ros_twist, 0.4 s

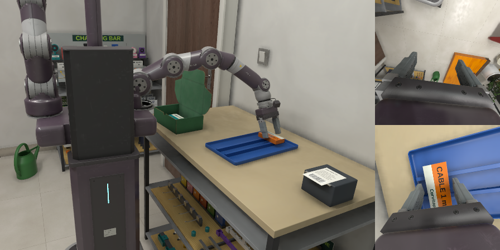R -157 -750 50, -36 -14 -92, -16 98 -9, 70. L 318 189 195, 14 2 -99, -7 100 1, 94. Base. Camera -1203 133 544, 86 -38 -34, -39 -92 4

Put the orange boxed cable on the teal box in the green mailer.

right_twist: {linear: {x: 0.000, y: 0.001, z: -0.029}, angular: {x: -0.01, y: -0.01, z: 0.00}}
right_gripper: {position: 0.067}
left_twist: {linear: {x: 0.000, y: 0.000, z: 0.000}, angular: {x: 0.00, y: 0.00, z: 0.00}}
left_gripper: {position: 0.094}
cmd_vel: {linear: {x: 0.000, y: 0.000}, angular: {z: 0.000}}
